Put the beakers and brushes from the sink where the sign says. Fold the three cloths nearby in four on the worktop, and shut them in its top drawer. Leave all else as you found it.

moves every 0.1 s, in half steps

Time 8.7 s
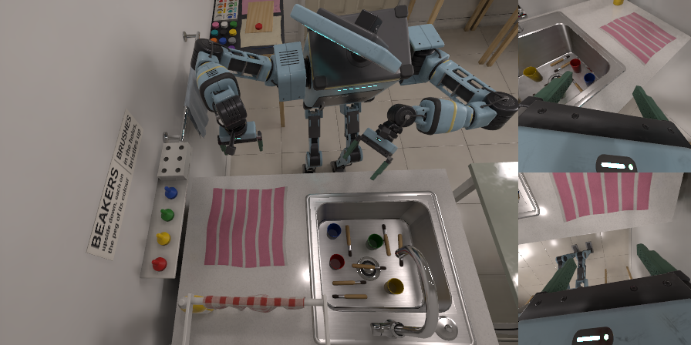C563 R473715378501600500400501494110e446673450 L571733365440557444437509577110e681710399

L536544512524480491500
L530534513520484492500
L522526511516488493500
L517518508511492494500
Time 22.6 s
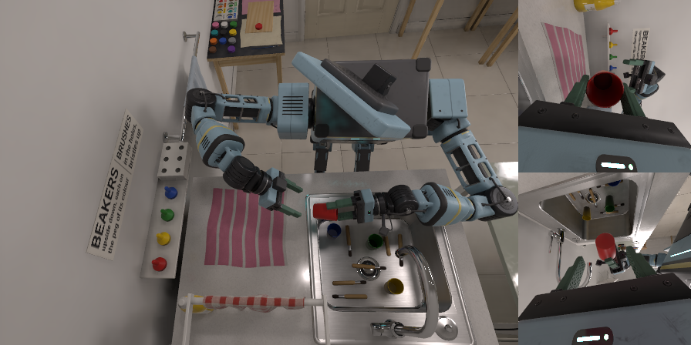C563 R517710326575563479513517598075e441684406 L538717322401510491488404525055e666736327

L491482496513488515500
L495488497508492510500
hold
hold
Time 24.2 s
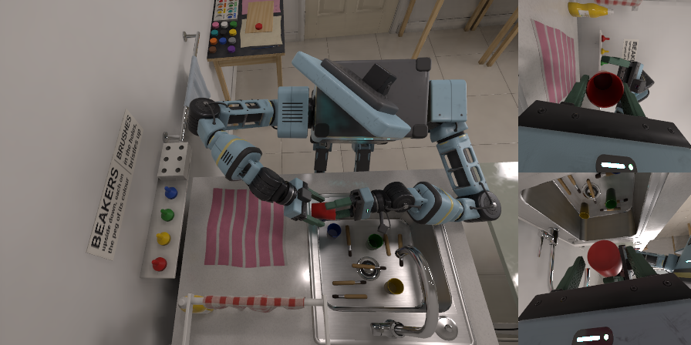C563 R534718320574564479512517598075e446681392 L536715321401504485494402518055e662744329

hold
R500500500500500500497
hold
R500500500500500500497
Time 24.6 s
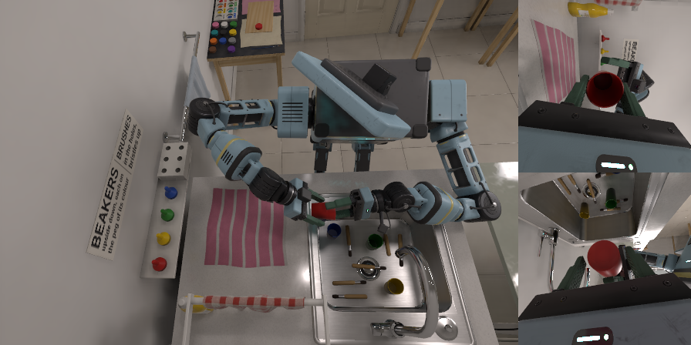C563 R534718320574563479512517598069e446681392 L536714321401504485494402518055e662744329

hold
R500500500500500500497
hold
R500500500500500500497
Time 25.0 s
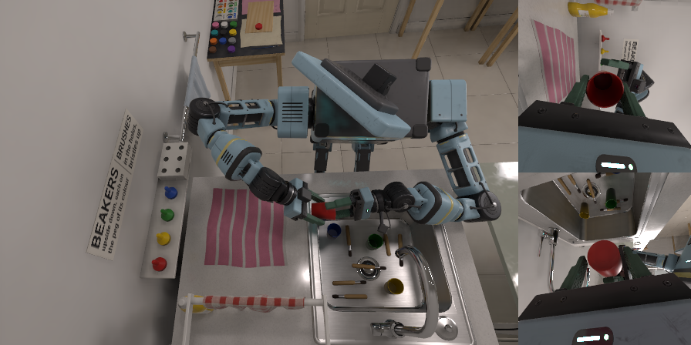C563 R534718320574563479512517598063e446681392 L536714321401504485494402518055e662744329

hold
R500500500500500500497
hold
R500500500500500500497
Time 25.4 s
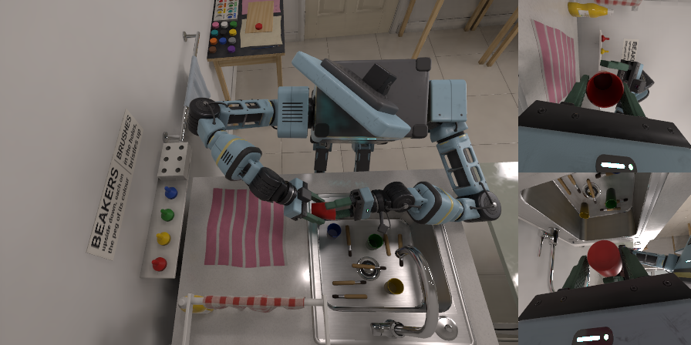C563 R534718320574563479512517598057e446681392 L536714321401504485494402518055e662744329

hold
R500500500500500500497
hold
R500500500500500500497
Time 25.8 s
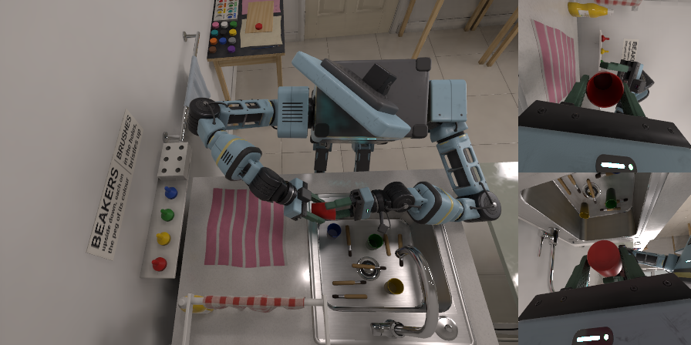C563 R534718320574564479512517598051e446681392 L536714321401504485493402518055e662744329

hold
R500500500500500500497
hold
R500500500500500500497
hold
R500500498500500500497
R500500498500500500497
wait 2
L500500502500500500525
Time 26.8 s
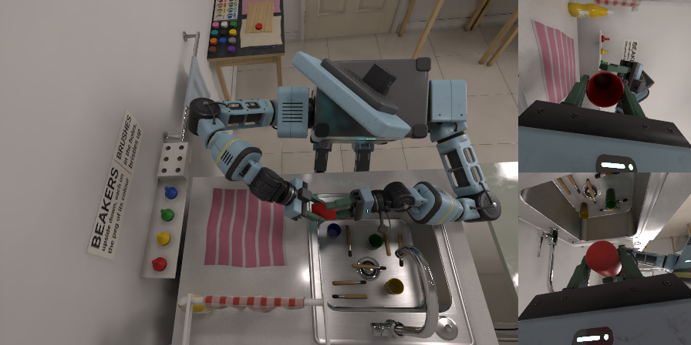C563 R534718320574564480512517598050e446681392 L536714321401504485494402518055e662744329

R500500500498500500497
hold
R500500500500500500500
hold
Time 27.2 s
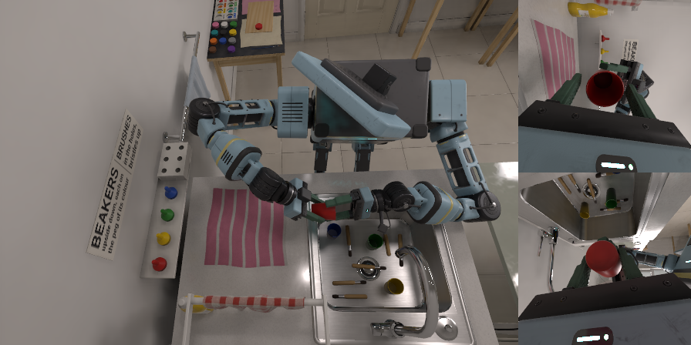C563 R534718320575563479512518598050e446682392 L536714322401504485494402518080e662744329

hold
hold
hold
R481502502 L518500502
R460502504 L538500504
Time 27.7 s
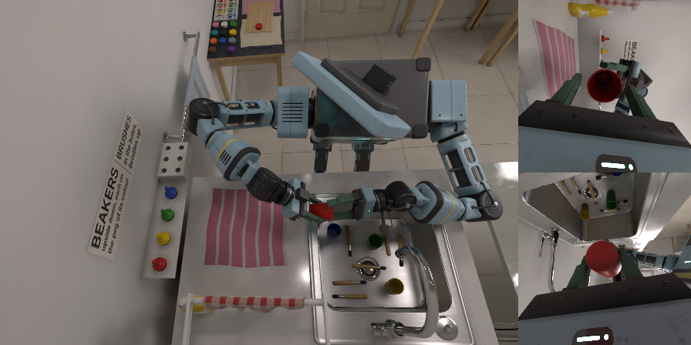C563 R531718320575563479512518598050e445682393 L539715322401504485494402518080e663744329

R442500502499500506500 L554504505497502495500e563474511
R431498498499498514500 L560512507496504489500e575456514
R431492489499496522500 L555526501494504482500e571440513
R434488482498494530500 L544538495491506476500e557432510
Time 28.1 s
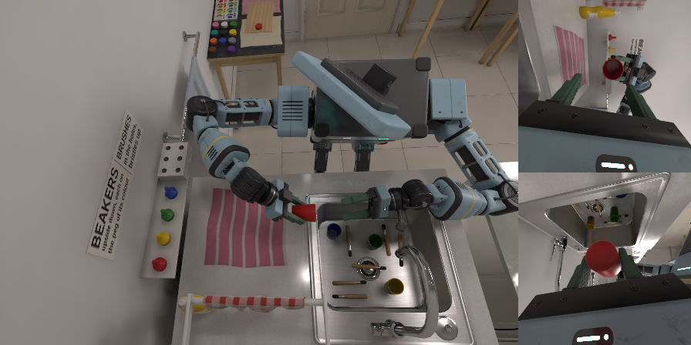C563 R518717320569570480509519598050e443685397 L549717323401511486487403521080e677736332

R435486480497494534500 L539542492490508471500e545432510
R433484480497494534500 L539542492490510469500e534442511
R435484480497494532500 L537544491488510469500e527456510
R435484478497494534500 L537546491488508469500e521468508
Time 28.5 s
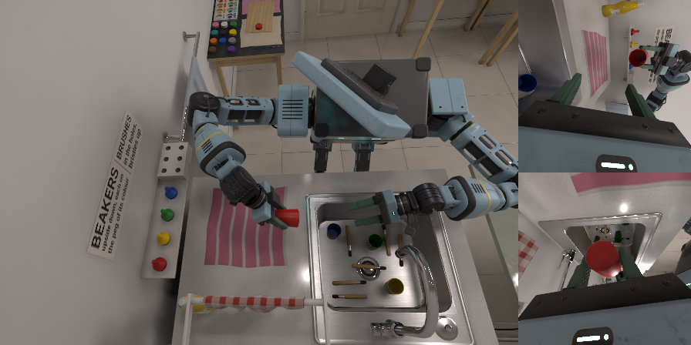C563 R502714315549585481498523597050e446679396 L559728321406534491465411531080e685724334

R433484478499494535500 L539546492490508469500e516478510
R435482480497494534500 L539542492490508469500e514482509
R435484480497494532500 L539544492490510469500e511484506
R433484480497494534500 L539546492490510469500
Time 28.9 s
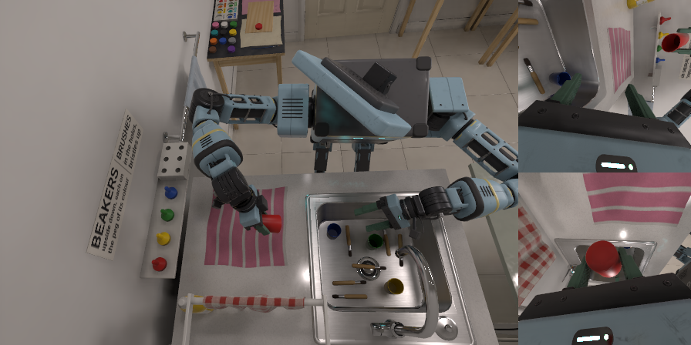C563 R488711310528594481488523597050e450673394 L567738319416553494449424540080e689720336

R433482478497494534500 L539544490488508469500
R433480478497494534500 L539542490488508471500
R433480480497496532500 L541542490488508471500
R435480480497496532500 L541544488490508469500
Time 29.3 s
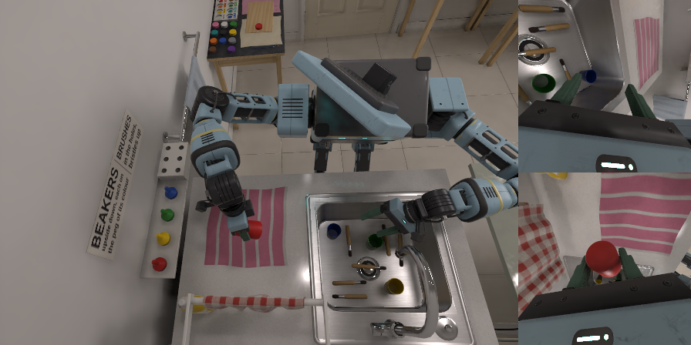C563 R474707306505598480479521595050e454668391 L576747317429570493437441550080e690718337

R433482480497494534500 L543548480488506471500
R429484477497494534500 L546554475485506472500
R427486476497494532500 L550558468483506472500e505496503
R425488478497494532500 L553560464482506472500e505496503
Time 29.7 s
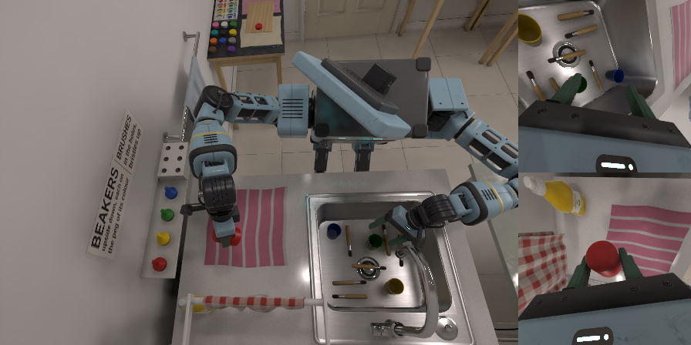C563 R458704301482596478470516594050e458666389 L586759311445582487429461558080e691717338

R421488479495494534500 L553558464481506473500e507502506
R421486477495494534500 L551556464481506473500e503504503
R423488478497494532500 L551560464481506473500e503506503
R423492478497494532500 L551560464481506473500e503510503
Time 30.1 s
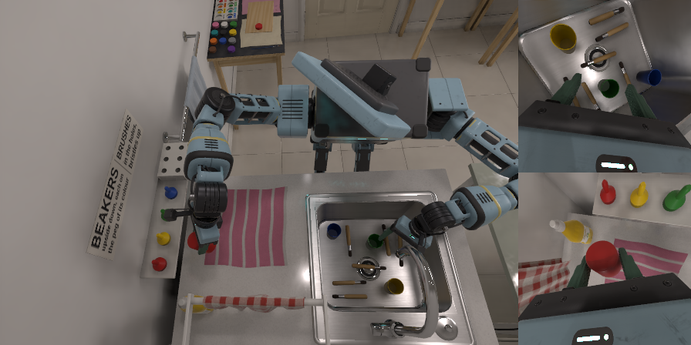C563 R441701296461588474462510592050e459666387 L597771303461589477426484565080e692718339

R423486476495494534500 L547556461485506474500e500510500
R423490478497494534500 L544558458489506475500e493510494
R425488476497494532500 L532554447498504481500e479508485
R425488476496494528500 L519552441505500485500
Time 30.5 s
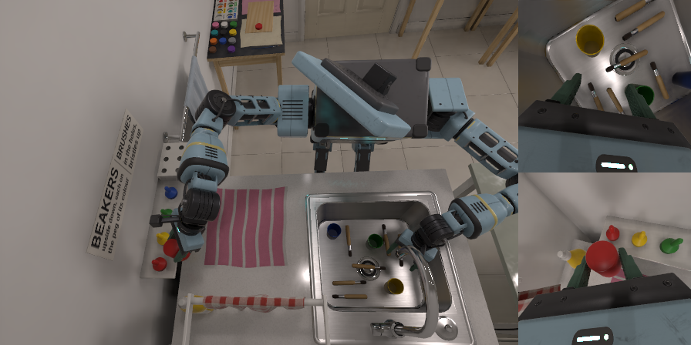C563 R425699291442576470456503590050e460666385 L606784293474593474427499568080e691720338

R427494476498496520500 L511552437509500486500
R429500477497498514500 L505548438511500488500
R434504476 L493540445508500491500
R437504478 L481530455505500495500
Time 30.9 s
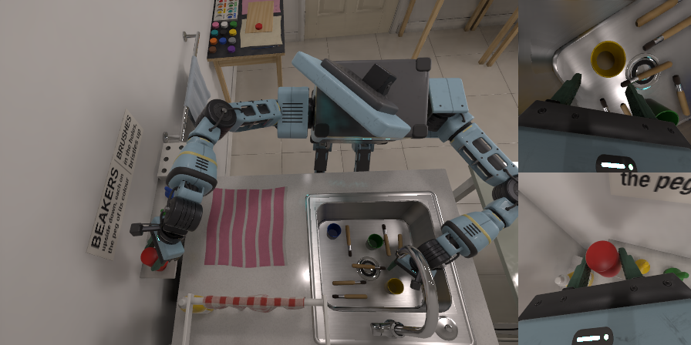C563 R411699287437571468455500589050e459670380 L606792281481596480427500569080e681724332

R449504481 L473524464
R464504486 L471518465
R483502494 L473516472
R494500499 L479510481
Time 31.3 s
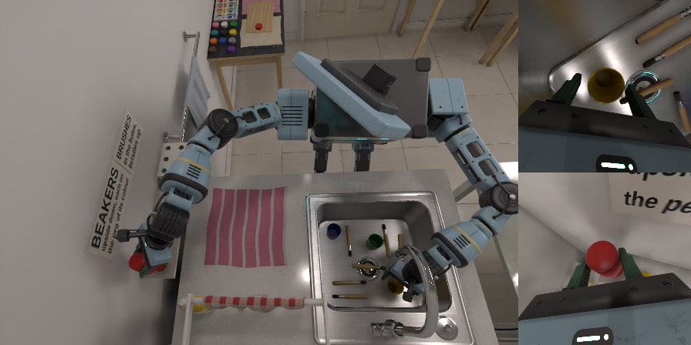C563 R403700284437571468455500589050e460674374 L600797273482597482427500569080e671727328

L490504492
hold
hold
R501506506
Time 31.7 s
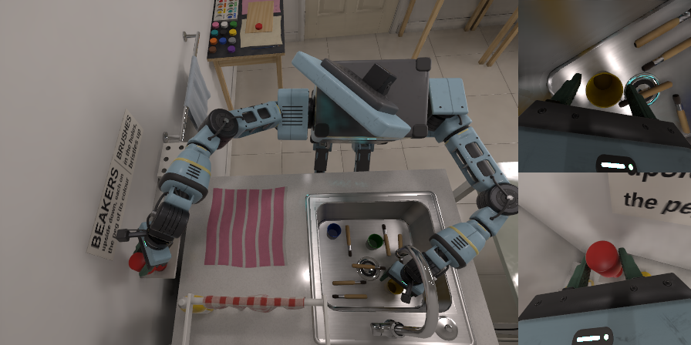C563 R403700284437570468455500589050e460674374 L599797272482597481427500569080e670728327

R502514511
R499526514
R499534512 L500500500
R500542508
